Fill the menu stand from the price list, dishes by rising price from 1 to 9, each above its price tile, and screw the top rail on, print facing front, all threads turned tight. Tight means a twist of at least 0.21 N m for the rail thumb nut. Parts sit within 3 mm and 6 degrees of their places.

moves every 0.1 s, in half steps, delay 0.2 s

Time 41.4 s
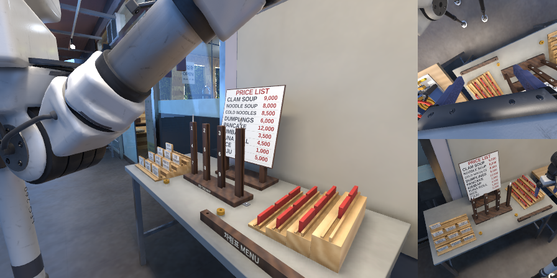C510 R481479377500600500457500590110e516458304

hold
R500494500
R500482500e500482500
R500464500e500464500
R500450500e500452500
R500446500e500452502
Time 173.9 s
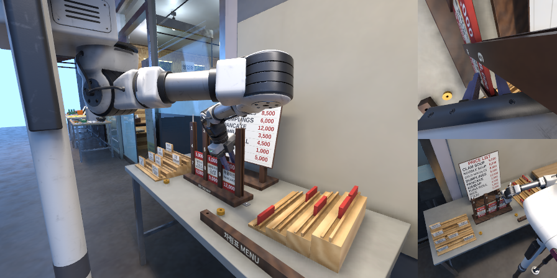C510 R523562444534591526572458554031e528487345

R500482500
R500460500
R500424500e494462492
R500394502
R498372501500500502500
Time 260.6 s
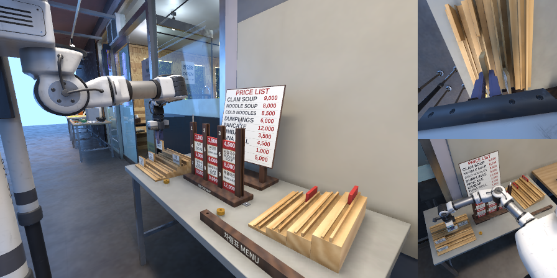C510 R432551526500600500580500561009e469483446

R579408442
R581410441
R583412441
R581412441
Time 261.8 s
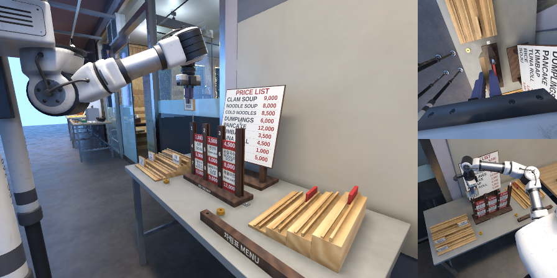C510 R480496492500600500580500561009e488456405

R531578481
R509584496
R500556500
R498526500500502500500
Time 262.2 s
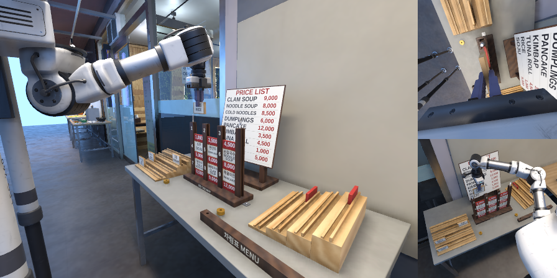C510 R491504485500600500580500561009e491458396

hold
hold
hold
hold
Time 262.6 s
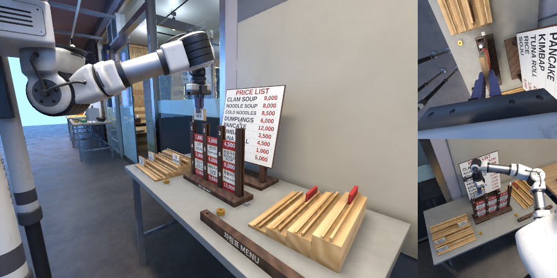C510 R491510485500600500580500560009e493462396

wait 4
R497506503505500503500
R494512507512500509500
R497518505512500509500
R500518502
R502518499
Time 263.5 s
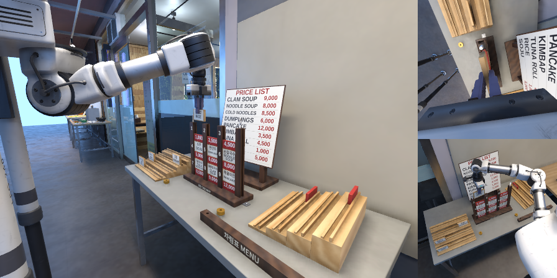C510 R490511486497600504580500560009e493464394

R503518495498500500500
R502526499493500494500
R497536503488500491500
R497542503488500491500
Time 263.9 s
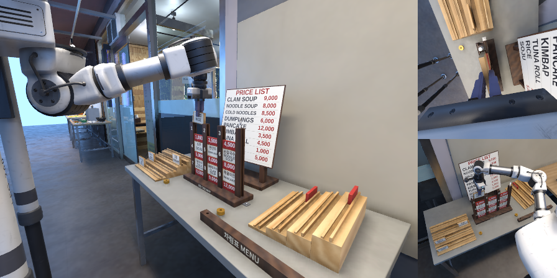C510 R490514486495600506580500560009e495466392

R500544502
R500542500
R500540500
R500526500
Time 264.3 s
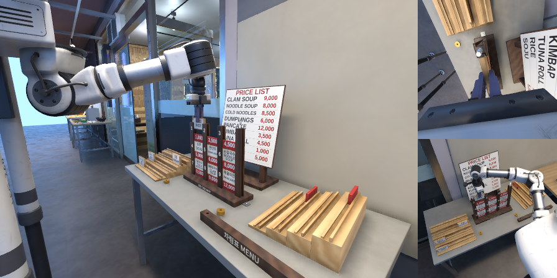C510 R490522486500600500580500560009e494467396

hold
hold
hold
R500502500500500500522
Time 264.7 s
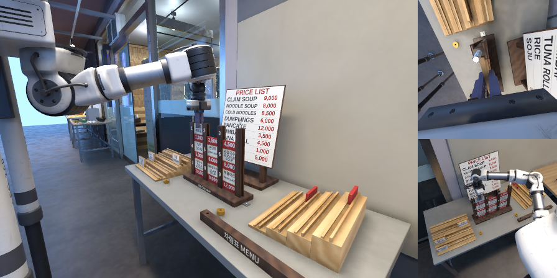C510 R490527486500600500580500560009e495470396

hold
hold
hold
hold
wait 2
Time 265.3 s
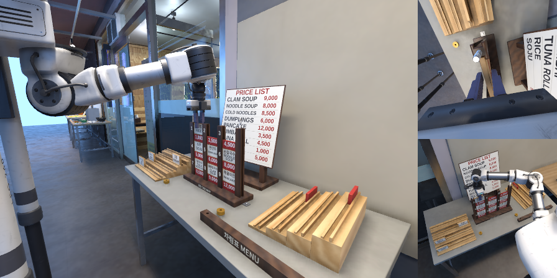C510 R490528486500600500580500560027e495470396

hold
R500484500
R500466500
R500432502
R495408505
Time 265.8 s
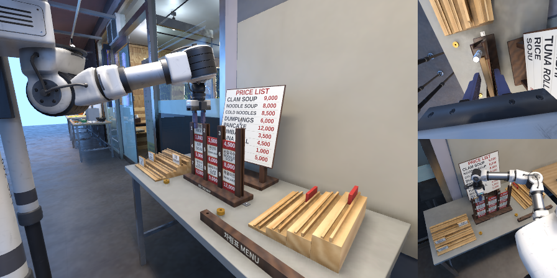C510 R490527486500600500580500560031e495470396

R477396521
R454408541
R429450566
R414498579
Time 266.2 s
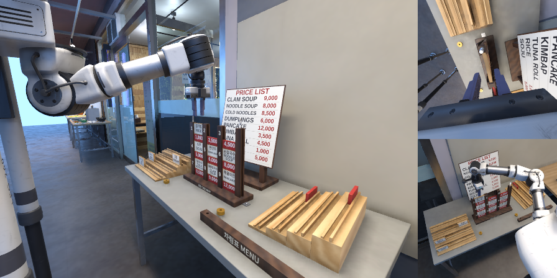C510 R489513487500600500580500560031e492462398

R411540582
R416560579
R424580571
R435594561
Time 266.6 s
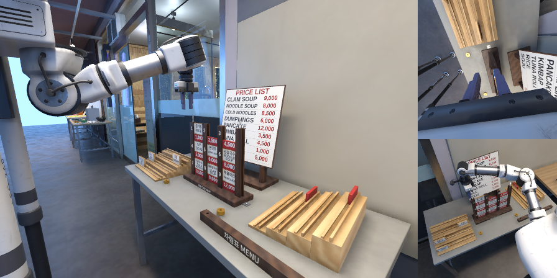C510 R473507501500600499580500560031e486459413

R450610548
R463618537
R476626523
R487626513
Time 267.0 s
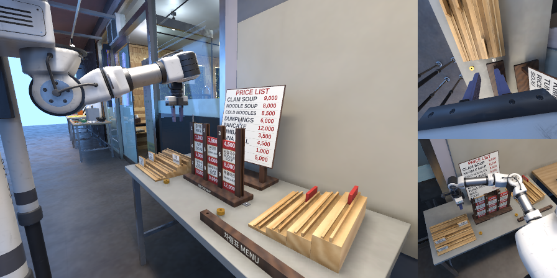C510 R459525514500600499580500560031e481468427

R494622507
R500610502
R502582500
R502552500
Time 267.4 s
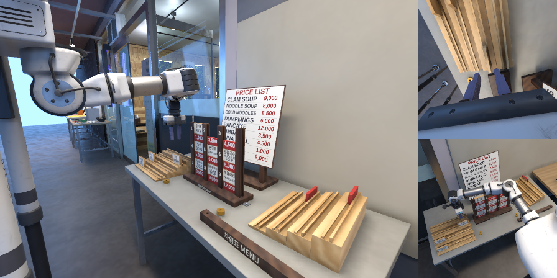C510 R455550517500600499580500560031e481480432

R500524500
hold
R500500500
hold
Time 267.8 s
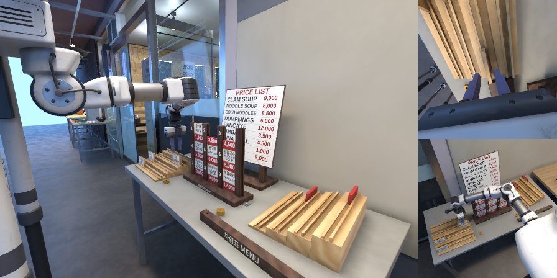C510 R455563517500600500580500560031e481487433

hold
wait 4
R500510500
R500522500
R500540500
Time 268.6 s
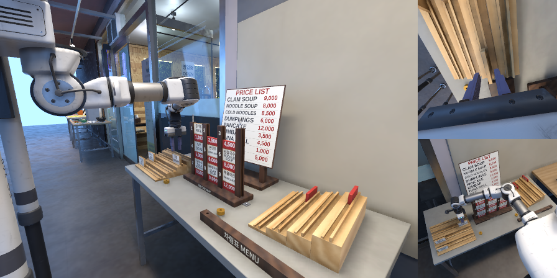C510 R455563517500600500580500560031e481487433

R500548502
R500544502
R500532500
R500516500
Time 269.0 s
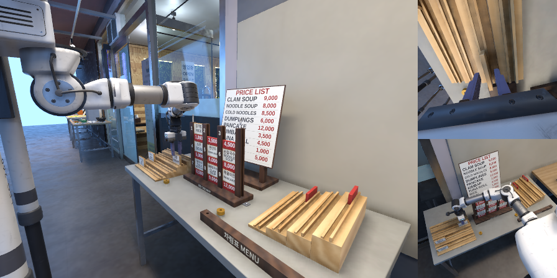C510 R455569517500600500580500560031e480490433

hold
hold
hold
R500500500500500500469
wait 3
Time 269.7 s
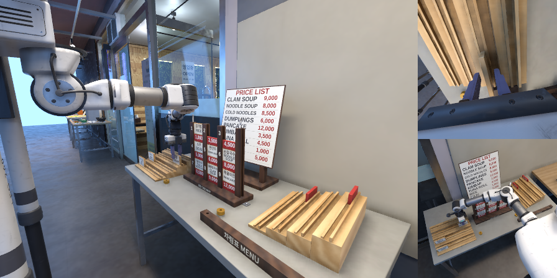C510 R455574517500600500580500560031e480492434

hold
hold
hold
hold
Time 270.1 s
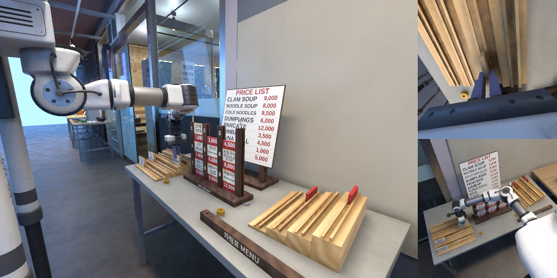C510 R455574517500600500580500560009e480492434

R500484500
R500464498
R501428496
R503402488
R507382471
R513382452
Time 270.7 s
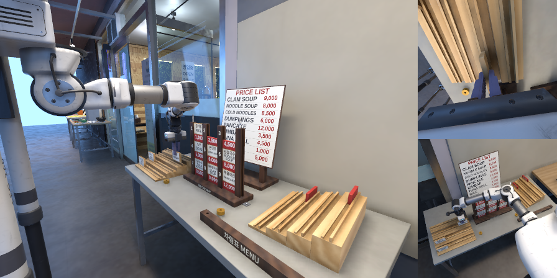C510 R455567517500600500580500560009e481489433

R521390429
R527404412e536450414
R537414402
R547420402
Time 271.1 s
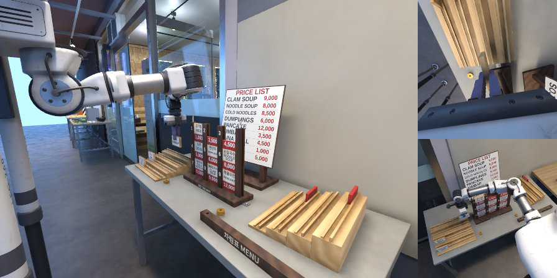C510 R458544508501600500580499560009e486475423

R559420407
R566420411
R576422419
R585422427
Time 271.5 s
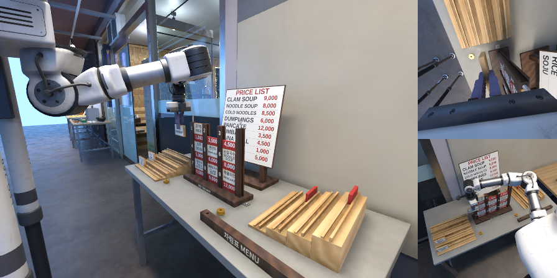C510 R466529492500600501580499560009e492467403

R591422435
R596422440
R601426447
R601438454
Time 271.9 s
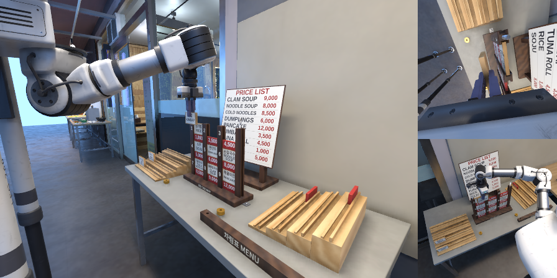C510 R484511475500600500580500560009e494461385

R582488466
R557538476
R529560488
R511550496
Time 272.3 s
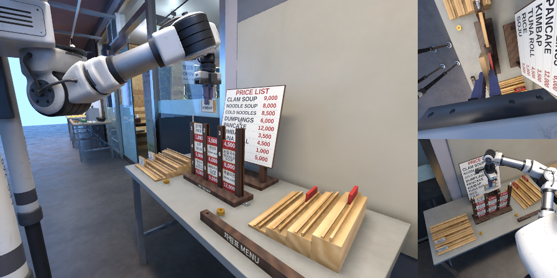C510 R503500465500600500580500560009e493458378

R500526500
R498510500
hold
hold
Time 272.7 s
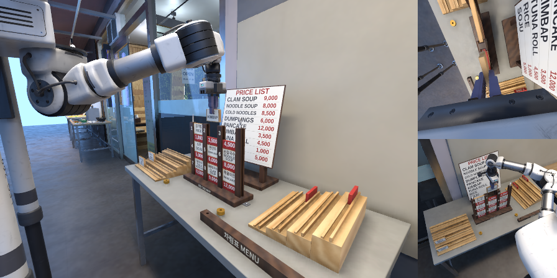C510 R506510464500600500580500560009e495463376

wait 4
R500504502493500494500
R499508504488500491500
R499512504488500491500
R499516504
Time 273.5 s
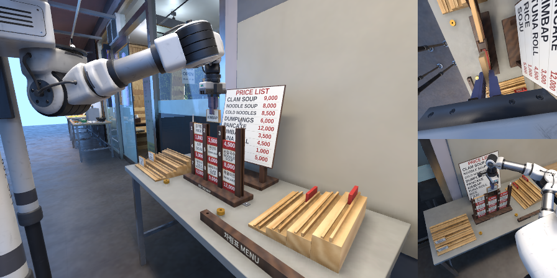C510 R506510464501600499580500560009e495463376

R497518503
R497520503502500500500
R500528500507500506500
R503534495512500509500
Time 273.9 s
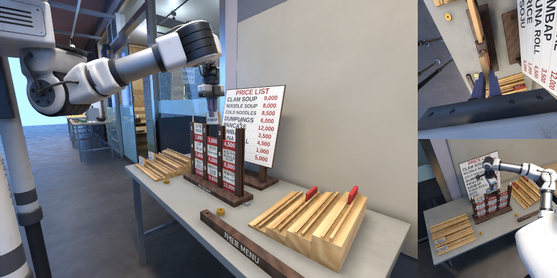C510 R506513465505600494580500560009e494462379

R503540497512500509500
R502542499
R500544500
R500540500
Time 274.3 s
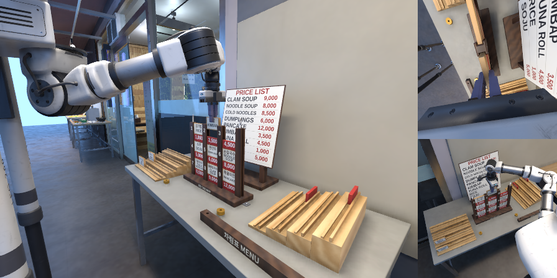C510 R506519464500600500580500560009e496467375

R500526500
hold
hold
R500500500500500500522
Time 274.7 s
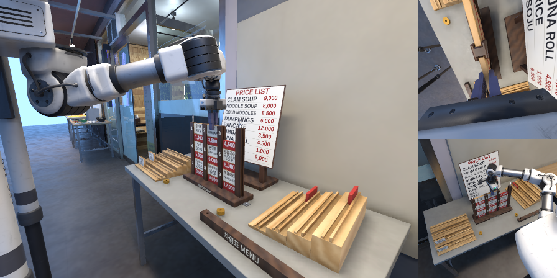C510 R506527464500600500580500560009e497471375

hold
hold
hold
hold
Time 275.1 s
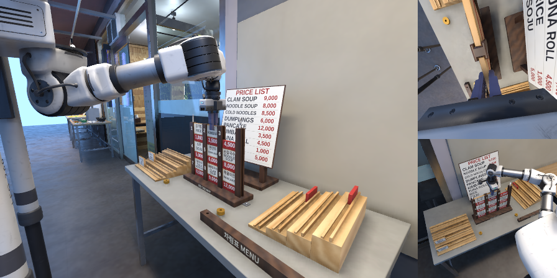C510 R506527464500600500580500560012e497471375

hold
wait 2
R500486500
R500466500
R498430501
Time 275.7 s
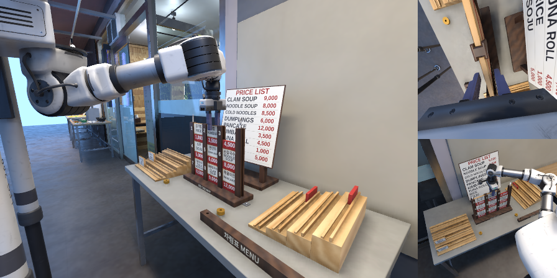C510 R506527464500600500580500560031e497471375

R487412505
R452432520
R416478536
R393522547
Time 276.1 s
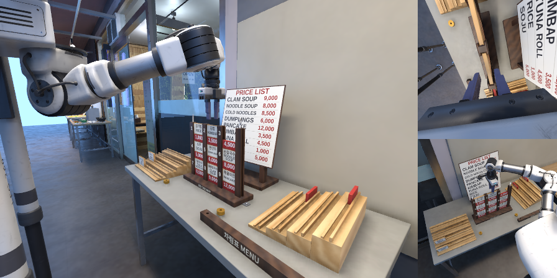C510 R505513465500600500580500560031e495465376

R388544550
R386554548
R386556548
R386556549
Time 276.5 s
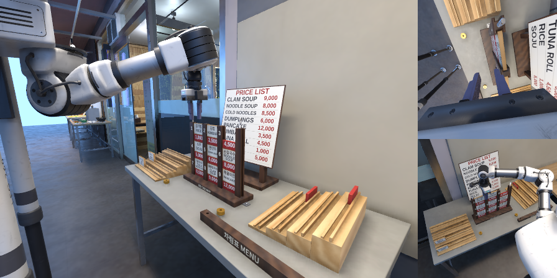C510 R483517474500600500580500560031e495463383

R387558552
R391558555
R394558558
R397558562
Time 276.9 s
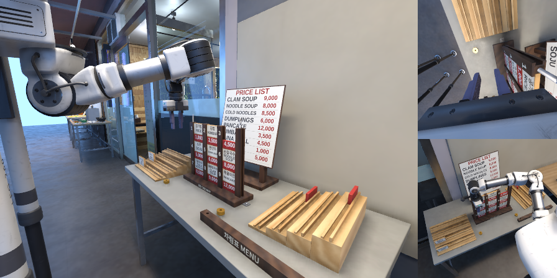C510 R461529484501600500580500560031e493466398

R400558569
R405558572
R408558577
R412560580
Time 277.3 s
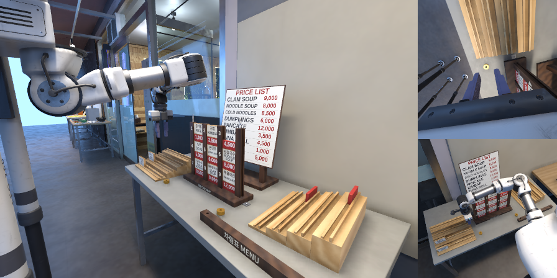C510 R440540496501600500580500560031e488470418

R415560585
R420562590
R423560593
R425560593
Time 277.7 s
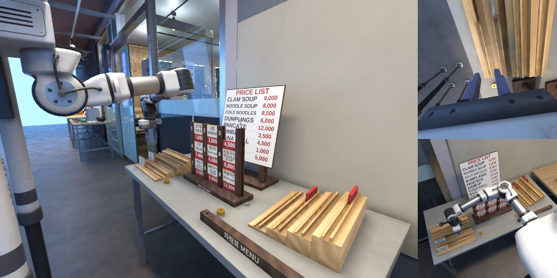C510 R422553512501600499580500560031e475478438

R427558594
R432558589
R438552582503500503500
R455538561
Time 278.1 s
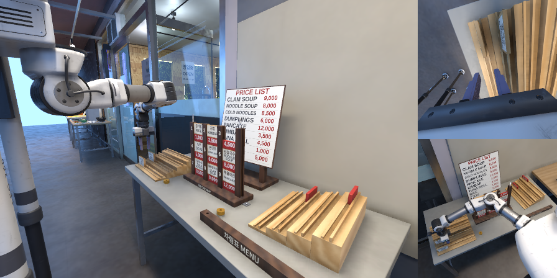C510 R407565530501600499580500560031e457487455

R472522541
R489508520
hold
hold
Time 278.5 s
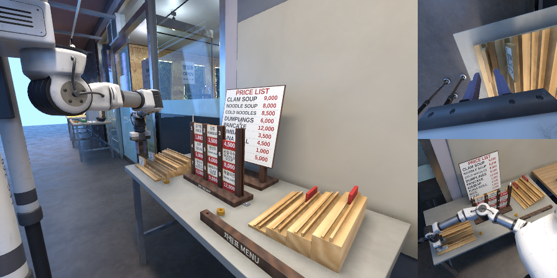C510 R398572541500600500580501560031e440494463

R502500500
hold
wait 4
R500510498
R502524499500498500500
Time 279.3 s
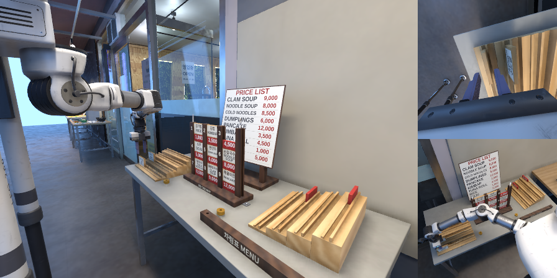C510 R398573542500600500580500560031e439495463

R502542499
R502552500
R500548500
R500534500
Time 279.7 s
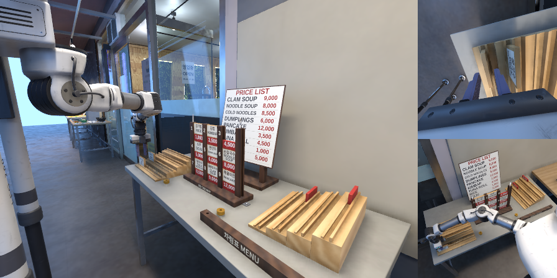C510 R398578541500600500579500561031e439497463

R500516500
hold
hold
hold
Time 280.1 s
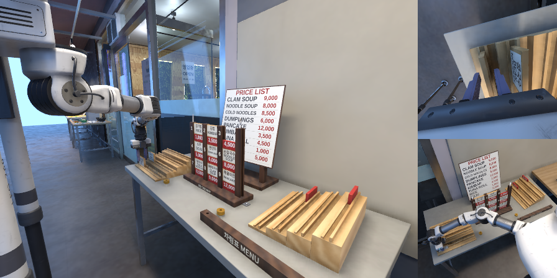C510 R398584541500600500579500561031e438501463

R500500500500500498469
hold
hold
hold
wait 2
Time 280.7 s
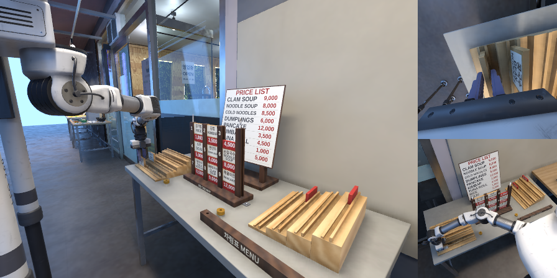C510 R398584541500600500579500561017e437501463

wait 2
R500484500
R502464499
R510430492
R525408479
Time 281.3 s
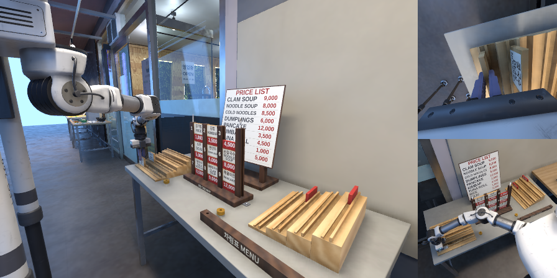C510 R398584541500600500579500561009e438501463

R553406457
R577422436498500501500
R593434425
R596440422
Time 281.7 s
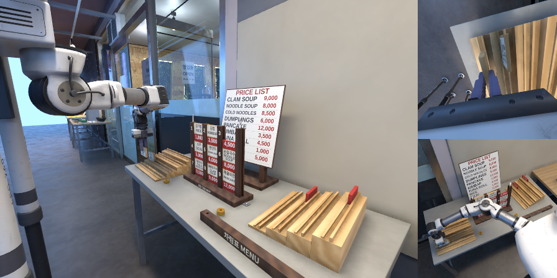C510 R403568537501600501579499561009e447491460

R599442418e595462419
R599442418e588464412
R599442420e579466409
R597442420498500500500
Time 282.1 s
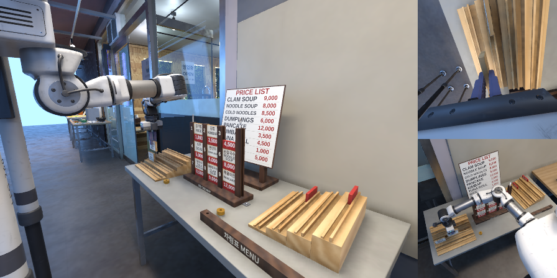C510 R425553520500600501579500561009e468482446

R597442420
R599442420
R599442420
R598442422498502500500
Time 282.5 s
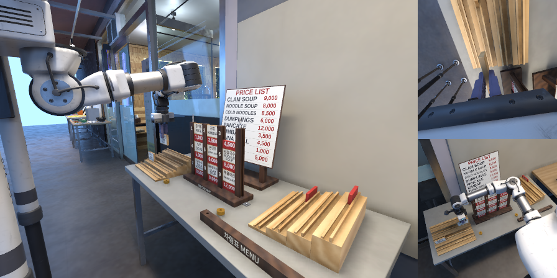C510 R444541505500600501579500561009e483474427

R596442422
R596442422
R597442420
R598442422
